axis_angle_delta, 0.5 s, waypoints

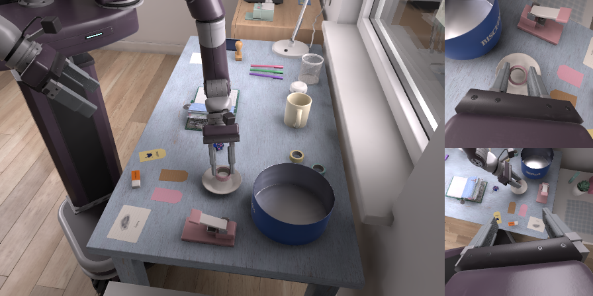R 374 -32 315, 33 60 -73, 91 -40 8, 94. L 509 217 56, 57 -33 -75, -51 -86 -1, 38. Camera 1008 -173 706, -59 45 -67, 60 80 1

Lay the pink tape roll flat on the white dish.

right position: 0.0 0.1 0.0; rotation: -0.02 -0.98 0.20 0.1
left position: 0.4 -0.8 -2.5; rotation: 0.37 -0.09 0.93 0.8; gripper: 5.0
